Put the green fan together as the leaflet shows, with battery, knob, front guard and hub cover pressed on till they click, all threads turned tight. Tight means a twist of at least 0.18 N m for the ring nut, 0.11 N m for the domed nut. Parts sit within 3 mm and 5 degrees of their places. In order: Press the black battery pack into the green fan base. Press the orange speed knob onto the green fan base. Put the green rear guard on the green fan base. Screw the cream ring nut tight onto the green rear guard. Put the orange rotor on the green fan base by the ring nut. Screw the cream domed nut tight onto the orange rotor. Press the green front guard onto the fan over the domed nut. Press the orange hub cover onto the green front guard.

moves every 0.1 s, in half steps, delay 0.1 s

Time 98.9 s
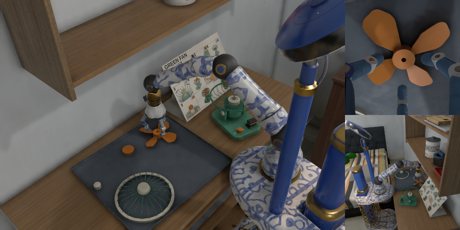C540 R471781559500600500600500501067t500458647i536521647m464521647e541685534

hold
R504508498t500502499i498498499m502499499
R506516496t500506499i494496499m506497499
R506522496t500503500i498498500m502499500
R504522498t500503500i497498500m503498500
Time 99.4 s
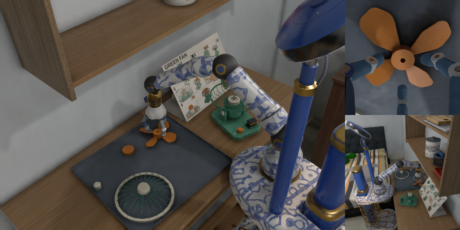C540 R472782559500600500600500501063t500460646i534520646m466520646e541685534

R502518498t500499500i501500500m500500501
R500514500
hold
hold
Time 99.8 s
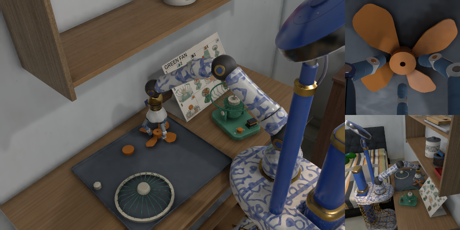C540 R472787558500600500600500501059t500462646i532518646m467519647e540687534

Rt500501500
hold
Rt500502500i498499500m503498499
R502502500t500507500i493496500m508495499
R502504500t500512500i490495500m511494499
R500504500t500512500i490494500m510494500
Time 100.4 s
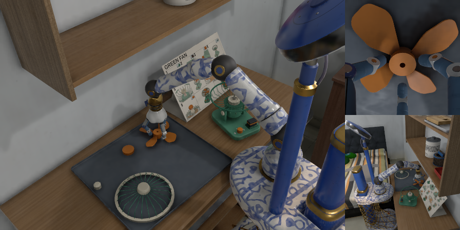C540 R472787558500600500600500501055t500464646i531518646m470517647e540687534

Rt500512500i490494500m510495500
Rt500498500i501500500m510494501
Rt500503498i496496498m501499499
Rt500507497i491492496m504498497
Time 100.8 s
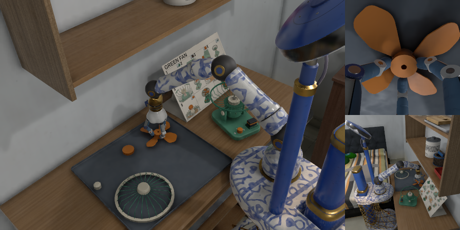C540 R472787558500600500600500501037t500472648i525517648m481511647e540687534

Rt500513495i486489494m507496494
Rt500514496i486489494m509495495
Ri487487494
hold
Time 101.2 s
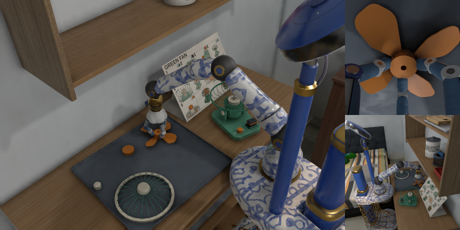C540 R472787558500600500600500501033t500473646i523517647m485509644e540687534

R500496500t500509497i492488496m502499499
R500482500i493488496
R504460500
R516434499
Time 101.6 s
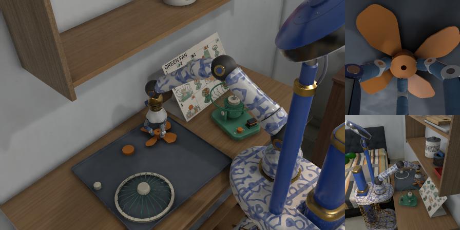C540 R472786558500600500600500501033t500473647i523517647m485509644e541686534

R532414497i492487496m503498499
R558400495t500511496i490486495m505498498
R582398495t500512495i489485494m506497497
R600404498t500513495i488485493
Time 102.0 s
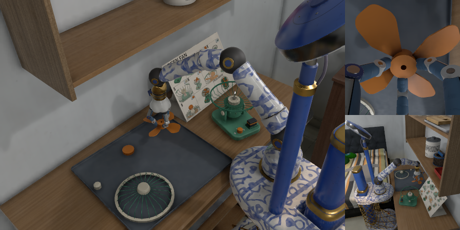C540 R479769558500600501600500501033t500473647i524517647m485509644e549674530

R609412503498500500500
R615422509
R620430515
R622436522
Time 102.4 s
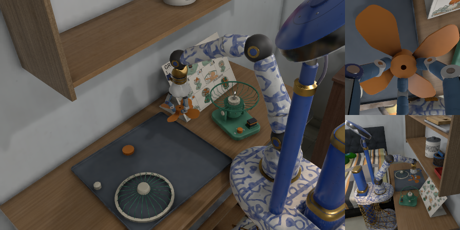C540 R502750558499600501600501501032t500473647i524516647m486509644e569658520

R623442530
R624448540
R624456548
R621464559i488484493m504497498
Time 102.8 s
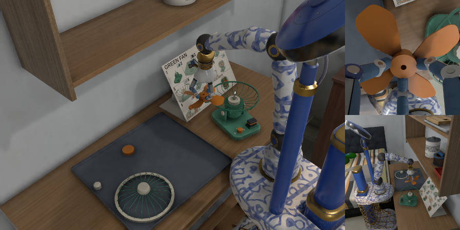C540 R528737564499600501600501501032t500473647i524516647m486509644e583651508

R618474565
R608490568
R591506561
R560522543
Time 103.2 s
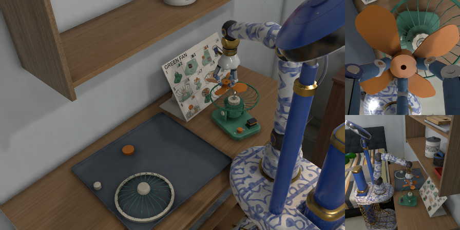C540 R554732577500600500600500502032t500473647i524516647m486509644e589650505

R530532524500500500500
R511530509
R504520504i489483493m503498499
R500510500
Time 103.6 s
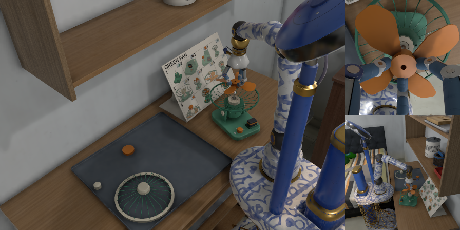C540 R562737583500600500600500502032t500473647i524516647m486509644e590651510

hold
hold
hold
R502506496504500500500
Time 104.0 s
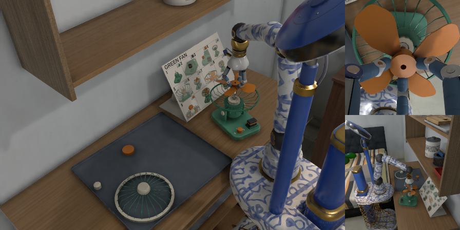C540 R562739583500600500600500502033t500472647i524516647m486509644e590651510

R502514494506500500500
R502518494
R500518496504500500500
R500516498
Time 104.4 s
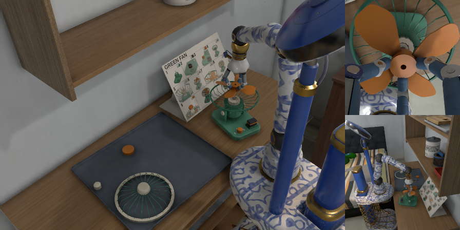C540 R562741582500600503600500502033t500472647i524516647m486509644e590650509

R500510498
R500506500
hold
hold
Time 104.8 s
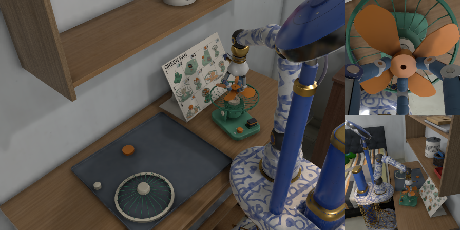C540 R562744582500600504600500502033t500472647i524516647m486509644e590650509

hold
R498500500m502498499
hold
R500500498
R504498498
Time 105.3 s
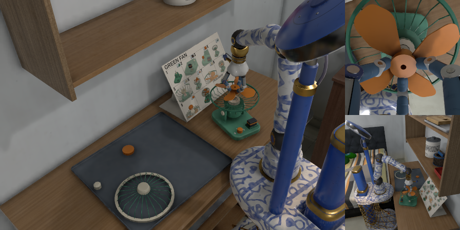C540 R562744582500600504600500502033t500472647i524516647m485509644e589650509

hold
R502500502
hold
R500498502
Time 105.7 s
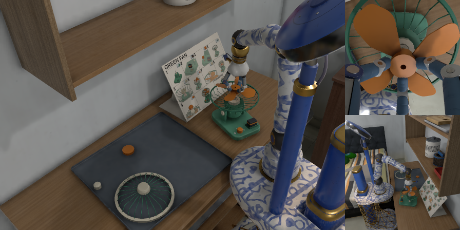C540 R562744582500600504600500502033t500472647i524515647m485508644e590650509

R500498502
hold
R498500500
hold
R500500498
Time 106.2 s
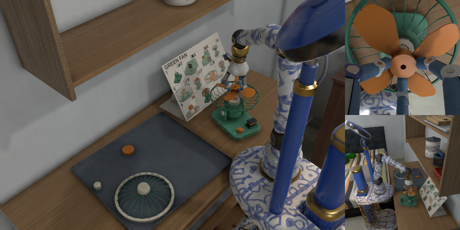C540 R562744582500600504600500502033t500472647i524515647m485508644e589650509

Rt500514495i488484493m501498500
hold
R500498500
hold
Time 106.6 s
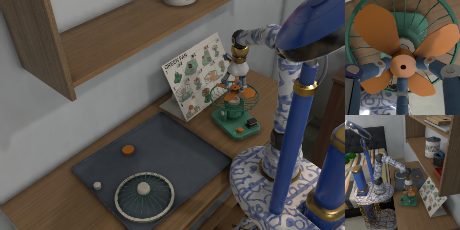C540 R562744582500600504600500502033t500472647i524515647m485508645e589650509

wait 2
R498500500
R498500498
R500498496
R504498498
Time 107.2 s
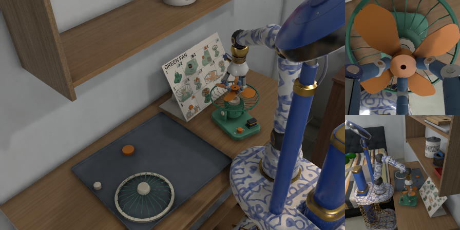C540 R562744582500600504600500502033t500472647i524515647m485508645e589650509

hold
R504500502
R502500504
hold
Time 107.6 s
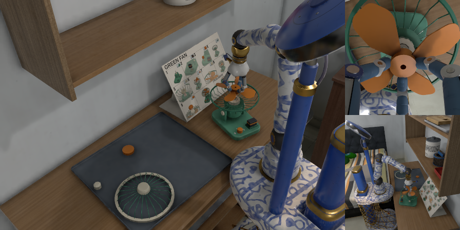C540 R563744582500600504600500502033t500472647i524515647m485508645e590650509

R500498504
R498498502
R496500500
R498500500
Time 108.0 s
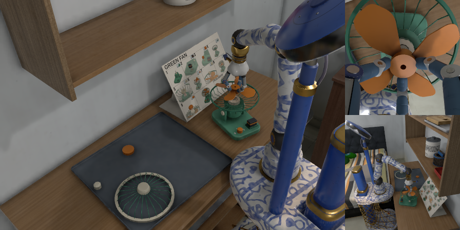C540 R562744582500600504600500502033t500472647i524515647m485508645e589650509

R502500498
hold
hold
hold
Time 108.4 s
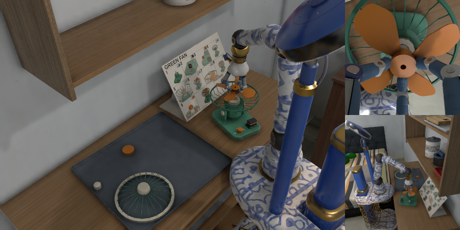C540 R562744582500600504600500502033t500472647i524515647m485508645e589650509

hold
hold
hold
R498500500
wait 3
R498498500
R496498498
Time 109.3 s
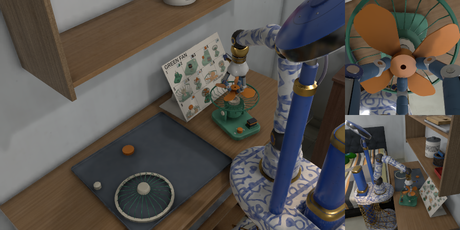C540 R562744582500600504600500502033t500472647i524515647m485508645e589650509

R498500496
R500500494
R504500496
R506500498
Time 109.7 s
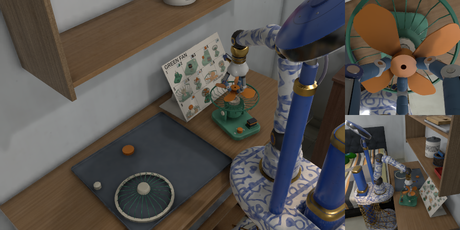C540 R562744581500600504600500501033t500473647i525516647m485508645e589650509

R504498502
R504498506
R500500506
R498500506
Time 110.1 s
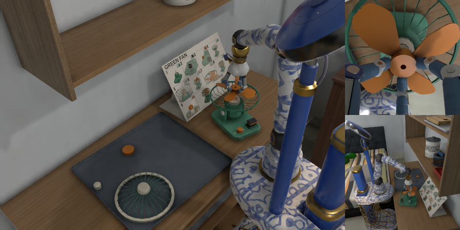C540 R563744582500600504600500502033t500472647i525515647m485508645e590650509

R496500504
R496498502
R498498498
R502500496
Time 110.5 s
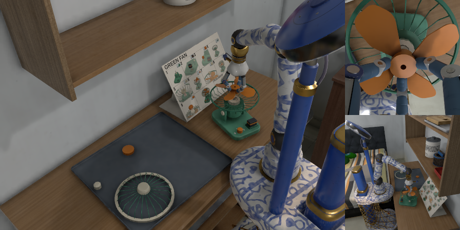C540 R562744582500600504600500502033t500472647i524515647m485508645e589651510

hold
hold
hold
R500504500498500500500
R500510500e507504513
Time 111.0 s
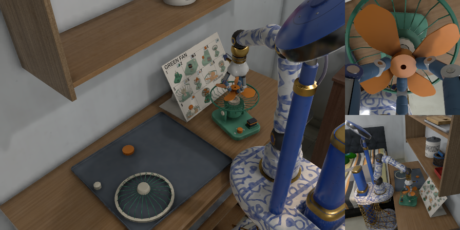C540 R562744582500600504600500502033t500472647i525515647m485508645e589650509

R500514502e507504513
R500512500m502500499
R500506500500500500500
R500502500
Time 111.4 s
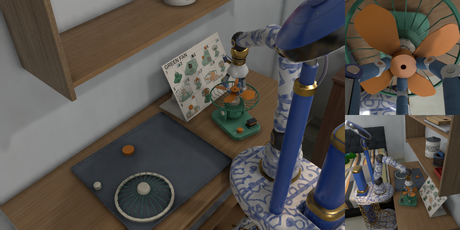C540 R562747582500600503600500502033t500472647i525515647m485508645e590651511

hold
hold
R500506500
R500512500
R500518500
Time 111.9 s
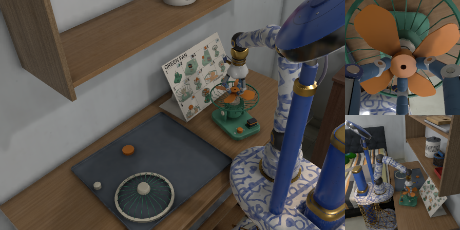C540 R562748582500600503600500502033t500472647i525515647m485508645e590651512

R500520500
R500518500
R500514498
R500508500
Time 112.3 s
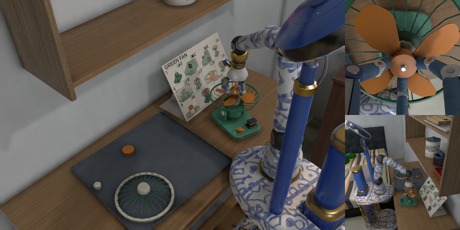C540 R562752582500600503600500501033t500472647i525515647m485508645e590652514

hold
R500500500
hold
Rt500510496i490490495m501499499
Rt500504499i497496499m501500500
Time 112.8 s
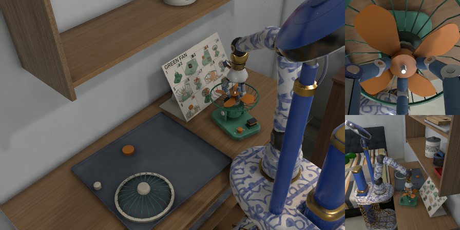C540 R562753582500600503600500502033t500472647i525515647m485508645e590652514

R500496500t500499500i501500500m499500500
R500484500t500498500i502500500m499501500
R496470498t500498500i502500500m498501500
R479458486500496500500t500498500i502500500m497502500
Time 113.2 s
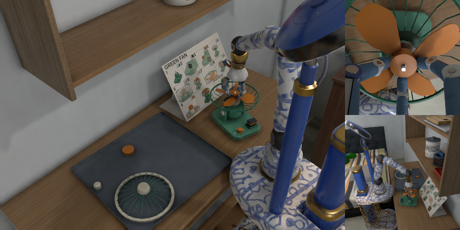C540 R562751582500600503600500502037t500470647i526517647m484509645e590652513

R453454470498488502500t500495500i504502500m493504501
R424462452498476504500t500497500i502501500m490506502
R401476438500464506500i501500500
R390490431501456508500m493504501
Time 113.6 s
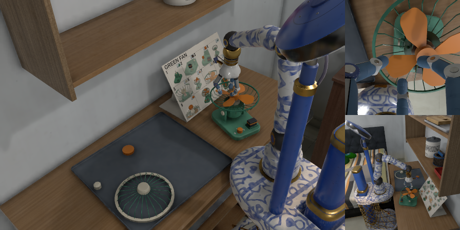C540 R549742574498600502599502515047t500466647i529518647m477513646e589650507

R388498427501452508500
R386504427503450508500
R386508427503450510500i500499500m499501500
R386512429503450510500
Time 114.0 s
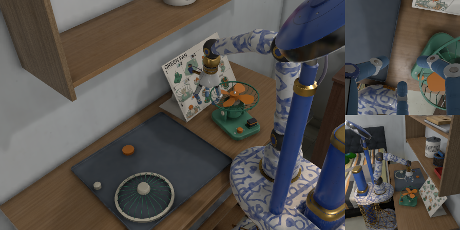C540 R524742558492600503587506549050t500467647i529517647m472516647e585650504

R386516429503450510500
R384518429505450512500
R384520427507450511500e457518536
R386522429507450511500e449524540
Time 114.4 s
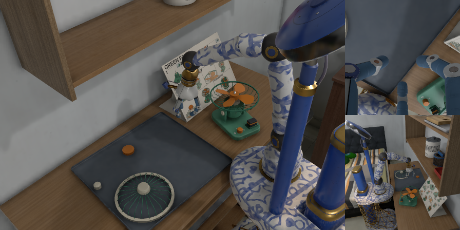C540 R499745543485599502563508577050t500467647i529517647m472516647e578652509

R386524429507450511500e439530535
R386526429509450511500e430536528
R384526429511452511500e424540522
R386528429511452511500
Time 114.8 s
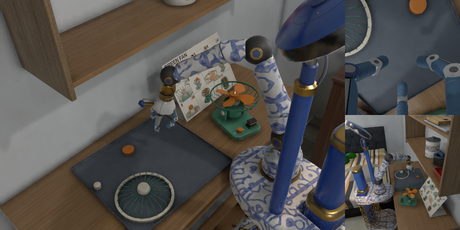C540 R474750528478598501530506595050t500467647i529517647m472516647e565658516

R386532429511452511500
R386534431513452511500
R386536431513454511500
R386538431513456511500
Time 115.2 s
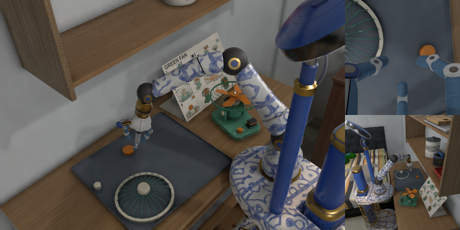C540 R449757512472596501495498600050t500467647i529517647m472516647e546669518

R388540431515458511500
R388544431515460511500e415590463
R390548433513462511500
R401552440511470509500
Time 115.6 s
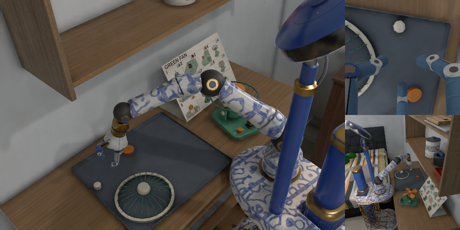C540 R425766497466594500465487593050t500467647i529517647m472516647e527686511

R416554449509478507500
R445550466
R471546486502496504500
R488532497
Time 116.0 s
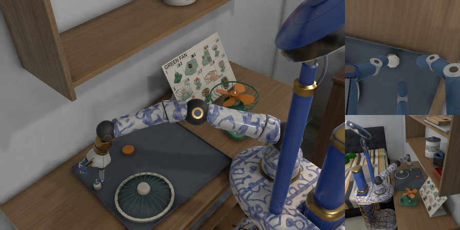C540 R410776488464593500454482587050t500467647i529517647m472516647e514708498

R494520500
R498510502
hold
hold
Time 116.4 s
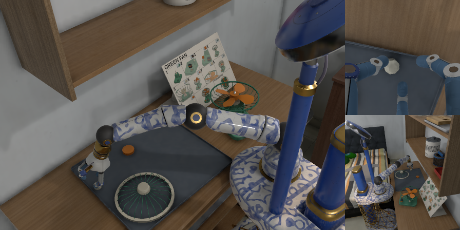C540 R409780488463593500454481587050t500467647i529517647m472516647e512712497

hold
hold
R500510500
R500522500
R500532500500500498500
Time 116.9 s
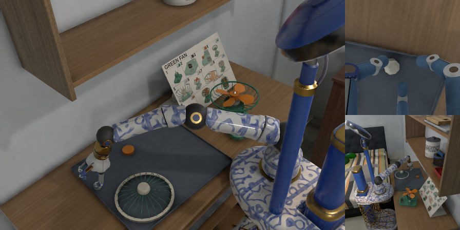C540 R409782488463593500454481587050t500467647i529517647m472516647e512713497

R500534500
R500528500
R502516500
R502508500
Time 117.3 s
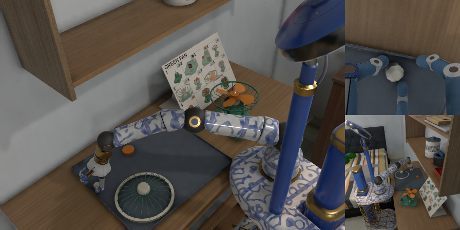C540 R409788488463593500454482587050t500467647i529517647m472516647e512717497

hold
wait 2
Rt500504501m503498501
hold
hold
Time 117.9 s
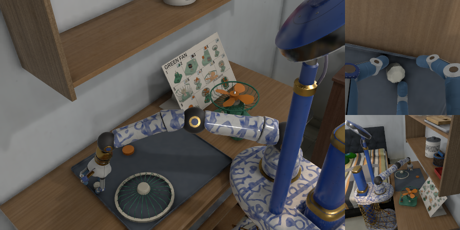C540 R409789488463593500454482587050t500467647i529517647m472516647e512717497

Rt500504501m503498500
Rt500504501m503498500
Rt500504501m504498501
Rt500506499m504498500
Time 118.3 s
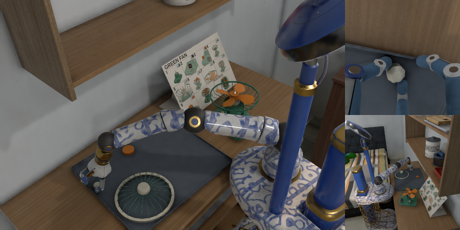C540 R409789488463593500454482587043t500473648i529517647m475514647e512717497

Rt500509498m504498500
Rt500511496m505497499
Rt500512495m505496498
Rt500511495
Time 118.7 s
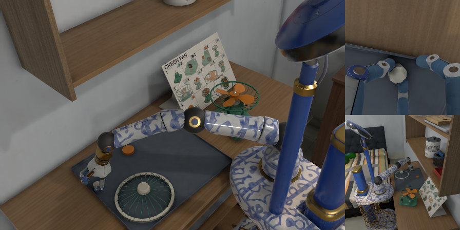C540 R409789488463593500454482587038t500479648i529517647m478515648e512717497

Rt500510495
R500496500
R500486500t500505498
R502474504t500502500
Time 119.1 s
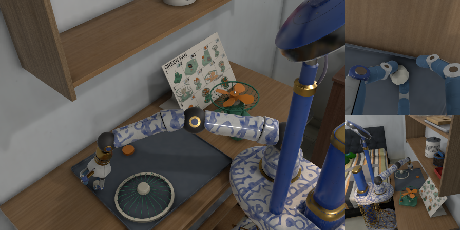C540 R409789488463593500454482587037t500484645i529517647m476517649e512717497

R515460517
R535454535
R557462562e542414575
R575478580e555416586
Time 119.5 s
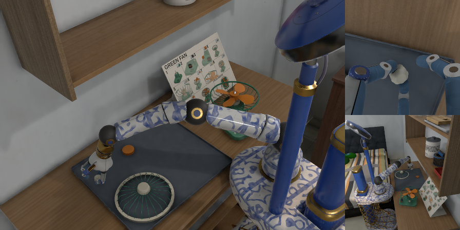C540 R412781492463593500454481587037t500482647i529517647m477516648e515707502

R583494590e563426581
R585508589e560442571
R574522578e549462558
R559532563e536482545
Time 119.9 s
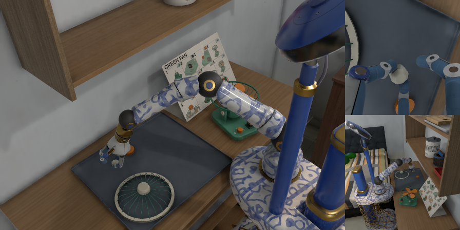C540 R429779509462593500454481587037t500482647i529517647m477516648e527691519

R535536537500502498500
R517534517
R506526506500500498500
R502516502
